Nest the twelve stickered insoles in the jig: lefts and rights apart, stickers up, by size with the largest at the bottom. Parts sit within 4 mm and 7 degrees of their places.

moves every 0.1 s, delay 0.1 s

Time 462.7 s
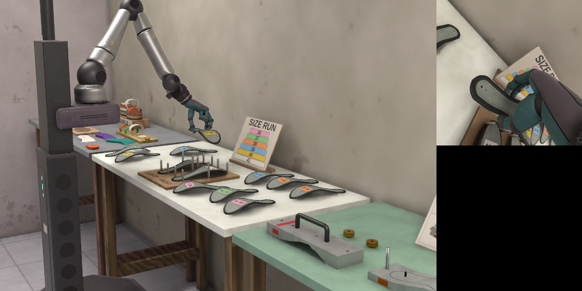C512 R481607864515596477586499551042t515516624i523571625m506574625r490543556l478542551e410480872

R485497476500473500500
R485498475500473500500e518495468
R485498475500473500500e518498472
R485499475500473500500e517500476
R485500475500474500500
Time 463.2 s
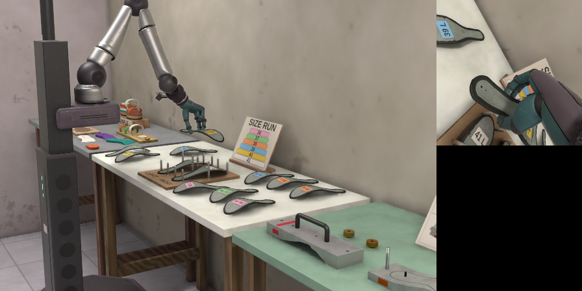C512 R476606855522596483563499577042t515516624i523571625m506574625r490543556l478542551e417476859

R485501475500474500500
R485501476500473500500
R485501476500473500500
R486501475500473500500
R485502475500474501500t501527494
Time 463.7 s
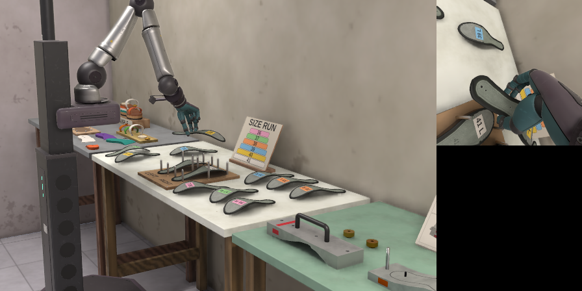C512 R471606846527596492532499595042t515516624i523571625m506574625r490543556l478542551e424478851

R486503475500474500500
R486504475500474500500
R486505475500473500500
R486506476500473500500
R486507476500473500500
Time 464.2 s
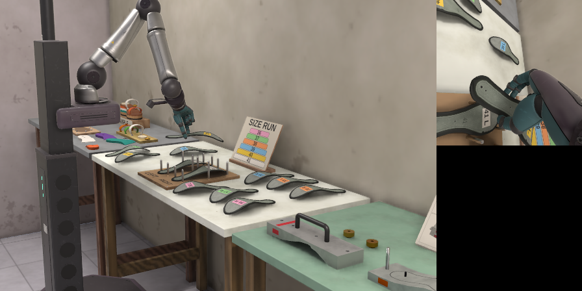C512 R466608837528596502498499600042t515516624i523571625m506574625r490543556l478542551e431482845

R486509475500474500500
R486511475500474500500
R487514476501475500500
R488517479501477500500
R490519484501482500500
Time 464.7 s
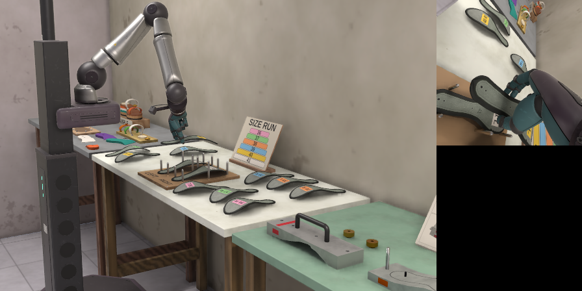C512 R461611829526596511463499593042t515516624i523571625m506574625r490543556l478542551e439488841

R493518490500488500500
R496513494
hold
hold
R499500499500499499500
